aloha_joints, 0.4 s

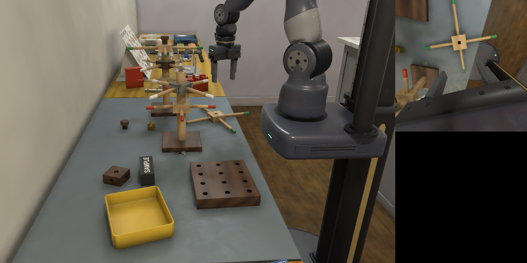R joints 48 19 114 0 46 -166, 274 -235 986, 1 -1 -100, -88 -47 0, 71. Torso joints 550. Base. Camera 462 1009 1323, -7 -91 -40, -100 7 1
[0.832, 0.328, 1.990, -0.001, 0.810, -2.891, 0.65, 0.550, 0.000, 0.000, 0.000]

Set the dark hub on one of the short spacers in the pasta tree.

[0.624, 0.098, 1.993, -0.001, 1.045, -2.788, 0.72, 0.550, 0.000, 0.000, 0.000]
